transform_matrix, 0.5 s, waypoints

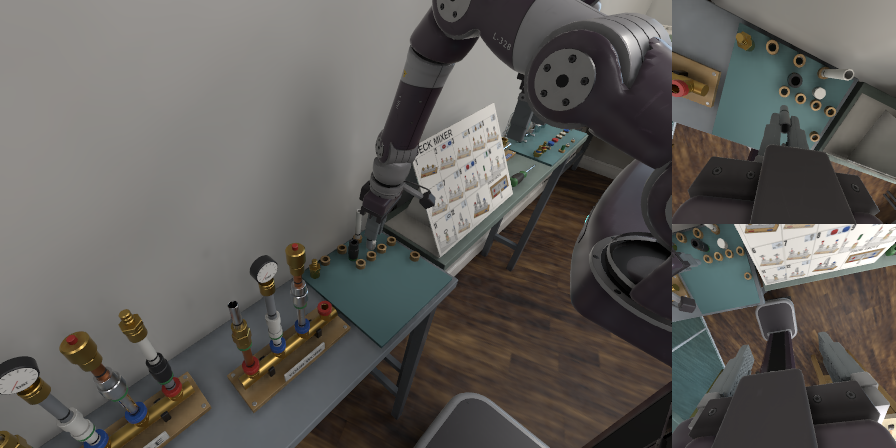R 327 -126 383, 0 0 -100, 0 -100 0, 94. L 493 106 142, 12 2 -99, 23 -97 1, 14. Base. Camera 124 585 677, 54 -53 -65, -69 -72 1
right matrix: 1.000 0.000 -0.002 0.327 0.000 -1.000 0.001 -0.126 -0.002 -0.001 -1.000 0.383; gripper: 0.094
left matrix: 0.965 0.232 0.125 0.493 0.230 -0.973 0.024 0.106 0.127 0.005 -0.992 0.142; gripper: 0.014
base: 0.000 0.000 0.000

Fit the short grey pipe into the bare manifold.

right matrix: 1.000 0.000 -0.001 0.327 0.000 -1.000 -0.001 -0.125 -0.001 0.001 -1.000 0.383
left matrix: 0.770 0.631 0.098 0.451 0.627 -0.776 0.075 0.282 0.123 0.003 -0.992 0.161; gripper: 0.000
